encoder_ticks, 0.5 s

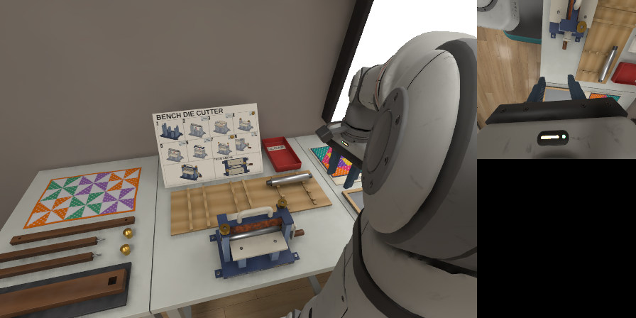R joints 33 -5 117 0 68 43, 360 -200 1105, 0 0 -100, 97 23 0, 45. Torso joints 458. Base. Camera 7 132 1500, 76 -16 -63, -21 -98 0
2429,1991,3377,2044,2824,2540,45,458,0,0,2048

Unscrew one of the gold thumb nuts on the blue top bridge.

2304,1990,3389,2048,2814,3338,45,458,0,0,2048
